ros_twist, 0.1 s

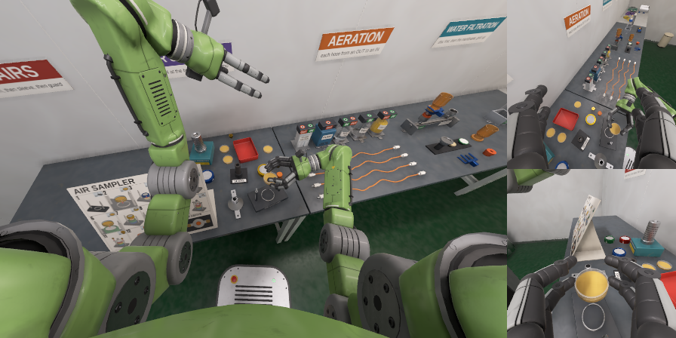R 463 -53 194, -15 94 -31, 99 16 0, 40, tips 18 -28 146, 18 27 146, -18 33 146, -18 -33 146. L 547 44 530, 51 -64 -57, -78 -63 0, 126, tips 18 74 147, 18 -74 147, -18 -74 147, -18 74 147. Base. Camera 106 2 743, 57 2 -82, 3 -100 0

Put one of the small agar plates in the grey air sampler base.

right_twist: {linear: {x: -0.001, y: -0.001, z: -0.187}, angular: {x: 0.00, y: 0.00, z: 0.00}}
right_gripper: {position: 0.040}
right_thumb: {thumb_x: 0.000, thumb_y: 0.000, thumb_z: 0.000}
right_index: {index_x: 0.000, index_y: 0.000, index_z: 0.000}
right_middle: {middle_x: 0.000, middle_y: 0.000, middle_z: 0.000}
right_ring: {ring_x: 0.000, ring_y: 0.000, ring_z: 0.000}
left_twist: {linear: {x: 0.000, y: 0.000, z: 0.000}, angular: {x: 0.00, y: 0.00, z: 0.00}}
left_gripper: {position: 0.126}
left_thumb: {thumb_x: 0.000, thumb_y: 0.000, thumb_z: 0.000}
left_index: {index_x: 0.000, index_y: 0.000, index_z: 0.000}
left_middle: {middle_x: 0.000, middle_y: 0.000, middle_z: 0.000}
left_ring: {ring_x: 0.000, ring_y: 0.000, ring_z: 0.000}
cmd_vel: {linear: {x: 0.000, y: 0.000}, angular: {z: 0.00}}
